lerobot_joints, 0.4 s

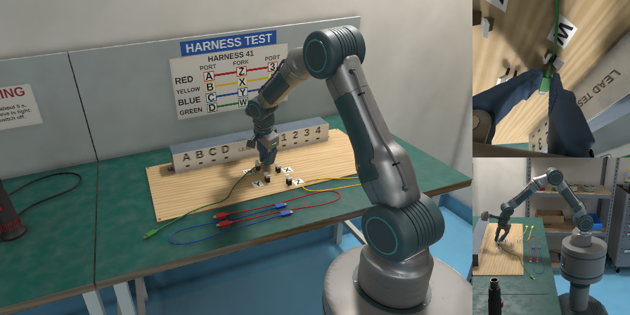R joints -8 31 100 -17 35 100, 649 48 37, 29 -12 -95, 94 21 26, 17. Torso joints 35. Base. Camera -435 517 679, 84 -28 -47, -35 -94 -7
{"j1.pos": -8.1, "j2.pos": 30.7, "j3.pos": 100.1, "j4.pos": -16.7, "j5.pos": 34.6, "j6.pos": 99.6, "grip.pos": 18, "t1.pos": 34.5, "forward.pos": 0.0, "left.pos": 0.0, "turn_left.pos": 0.0}

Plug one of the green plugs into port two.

{"j1.pos": -4.1, "j2.pos": 29.7, "j3.pos": 103.7, "j4.pos": -20.9, "j5.pos": 29.0, "j6.pos": 90.3, "grip.pos": 14, "t1.pos": 34.6, "forward.pos": 0.2, "left.pos": -0.1, "turn_left.pos": 0.0}
